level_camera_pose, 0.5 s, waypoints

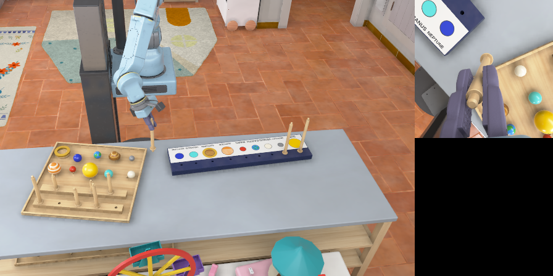R -156 966 1181, 40 91 -14, -31 -1 -95, 11. Camera 1199, 3 65 76, 100 -5 0
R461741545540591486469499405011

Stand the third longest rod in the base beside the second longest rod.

R511745555542591492482499402000
